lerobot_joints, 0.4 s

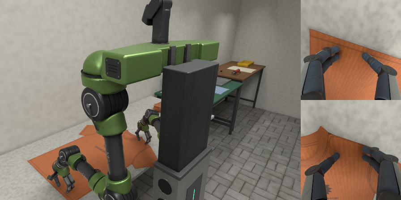R joints 29 -10 111 22 -68 145, 428 -371 826, 0 0 -100, -100 -7 0, 54, tips 0 -36 145, 12 35 146, -12 35 146. L joints 1 -16 116 -10 -61 -165, 427 242 826, 0 0 -100, 97 24 0, 54, tips 0 36 145, 12 -35 147, -12 -35 147. Torso joints 655. Base. Camera -470 651 1670, 59 -72 -36, -76 -65 3
{"right_j1.pos": 29.1, "right_j2.pos": -9.7, "right_j3.pos": 110.8, "right_j4.pos": 22.1, "right_j5.pos": -67.7, "right_j6.pos": 144.6, "right_grip.pos": 43, "right_thumb_x.pos": 0.0, "right_thumb_y.pos": -35.9, "right_thumb_z.pos": 145.5, "right_index_x.pos": 11.5, "right_index_y.pos": 34.9, "right_index_z.pos": 146.2, "right_middle_x.pos": -11.5, "right_middle_y.pos": 34.7, "right_middle_z.pos": 146.2, "left_j1.pos": 0.8, "left_j2.pos": -15.9, "left_j3.pos": 116.1, "left_j4.pos": -9.7, "left_j5.pos": -61.3, "left_j6.pos": -165.1, "left_grip.pos": 43, "left_thumb_x.pos": 0.0, "left_thumb_y.pos": 36.1, "left_thumb_z.pos": 145.4, "left_index_x.pos": 11.5, "left_index_y.pos": -35.5, "left_index_z.pos": 146.7, "left_middle_x.pos": -11.5, "left_middle_y.pos": -35.5, "left_middle_z.pos": 146.7, "t1.pos": 655.1, "forward.pos": 0.0, "left.pos": 0.0, "turn_left.pos": 0.0}

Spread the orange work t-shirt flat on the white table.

{"right_j1.pos": 29.1, "right_j2.pos": -9.8, "right_j3.pos": 109.9, "right_j4.pos": 22.3, "right_j5.pos": -66.8, "right_j6.pos": 144.2, "right_grip.pos": 43, "right_thumb_x.pos": 0.0, "right_thumb_y.pos": -36.1, "right_thumb_z.pos": 144.9, "right_index_x.pos": 11.5, "right_index_y.pos": 35.3, "right_index_z.pos": 146.2, "right_middle_x.pos": -11.5, "right_middle_y.pos": 35.1, "right_middle_z.pos": 146.2, "left_j1.pos": 0.8, "left_j2.pos": -16.0, "left_j3.pos": 114.8, "left_j4.pos": -9.9, "left_j5.pos": -60.0, "left_j6.pos": -164.8, "left_grip.pos": 43, "left_thumb_x.pos": 0.0, "left_thumb_y.pos": 35.8, "left_thumb_z.pos": 145.3, "left_index_x.pos": 11.5, "left_index_y.pos": -35.6, "left_index_z.pos": 146.7, "left_middle_x.pos": -11.5, "left_middle_y.pos": -35.6, "left_middle_z.pos": 146.7, "t1.pos": 655.1, "forward.pos": 0.0, "left.pos": 0.0, "turn_left.pos": 0.0}
